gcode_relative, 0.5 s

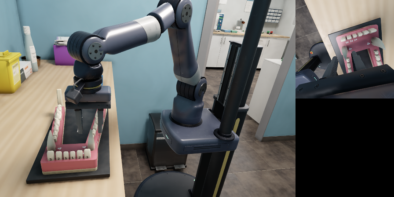R 492 304 125, 0 0 -100, 100 -2 0, 42. Base. Camera 457 803 453, -22 -88 -42, -98 20 8

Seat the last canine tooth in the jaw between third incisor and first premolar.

G91 G1 X-0.3 Y-0.2 Z81.8 A0.0 B0.0 C0.0 S108.8
